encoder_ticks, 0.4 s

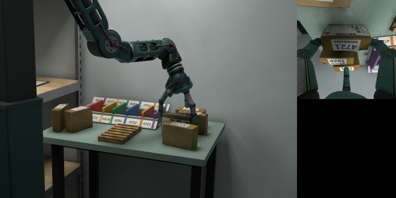R joints 15 24 67 -34 -83 -78, 538 -168 92, 27 4 -96, 33 93 13, 124, tips 0 -76 153, 63 36 153, -54 31 155. Torso joints 835. Base. Camera -704 -906 455, 79 57 -22, 59 -81 2
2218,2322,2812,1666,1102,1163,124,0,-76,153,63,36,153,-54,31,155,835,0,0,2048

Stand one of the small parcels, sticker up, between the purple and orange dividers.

2216,2310,2924,1676,1041,1077,104,0,-63,155,49,27,154,-48,28,155,835,0,0,2048
